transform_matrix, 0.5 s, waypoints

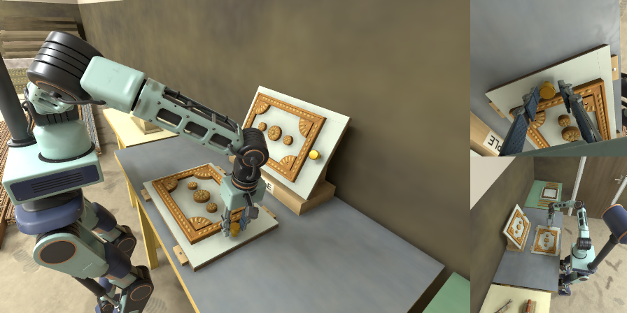R 369 -425 44, 3 20 -98, -99 11 0, 43. Base. Camera 69 -837 558, 50 71 -49, 83 -56 4
matrix: -0.110 -0.994 0.025 0.369 -0.974 0.113 0.197 -0.425 -0.199 -0.003 -0.980 0.044; gripper: 0.043
base: 0.000 0.000 0.000

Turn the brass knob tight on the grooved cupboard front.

matrix: 0.390 -0.921 0.003 0.374 -0.921 -0.390 0.002 -0.423 -0.001 -0.003 -1.000 0.045
